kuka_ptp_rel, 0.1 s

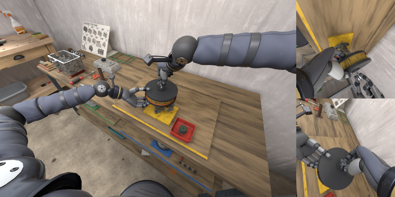R joints 116 17 -105 99 81 -58 62, 540 53 218, 0 0 -100, 89 45 0, 3, tips 15 35 124, 16 60 125, 7 45 62, -10 43 55, -22 42 50. L joints 53 64 -64 114 112 -33 133, 519 110 162, 33 -92 20, -10 17 98, 42, tips 15 -19 124, 21 -76 125, 4 -76 125, -13 -75 122, -28 -72 109. Torso joints 646. Base. Camera 129 19 539, 67 17 -72, 24 -97 0

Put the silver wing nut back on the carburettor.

R: PTP_REL {A1 -0.16, A2 0.00, A3 -0.11, A4 0.12, A5 -0.28, A6 0.10, A7 0.21}
R: GRIP(0.0)
L: GRIP(27.1)
